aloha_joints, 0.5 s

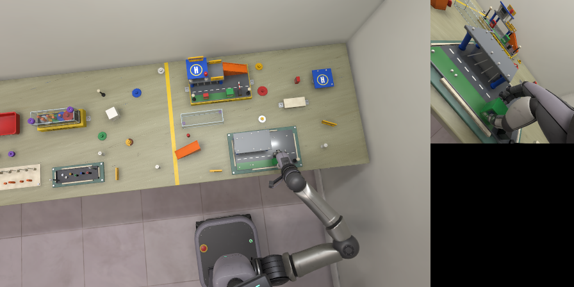R joints 151 74 38 115 83 59 -140, 493 -266 52, 2 2 -100, 100 1 2, 23, tips 13 21 105, 20 57 105, 5 57 105, -8 36 46. Torso joints 549. Base. Camera 405 18 1319, 16 -2 -99, -15 -99 0
[2.636, 1.287, 0.658, 2.009, 1.455, 1.036, -2.443, 0.29, 0.013, 0.021, 0.105, 0.020, 0.057, 0.105, 0.005, 0.057, 0.105, -0.008, 0.036, 0.046, 0.549, 0.000, 0.000, 0.000]

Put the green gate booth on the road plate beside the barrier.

[2.618, 1.292, 0.644, 2.012, 1.432, 1.013, -2.436, 0.09, 0.016, 0.053, 0.091, 0.018, 0.041, 0.099, 0.004, 0.041, 0.098, -0.008, 0.036, 0.047, 0.549, 0.000, 0.000, 0.000]
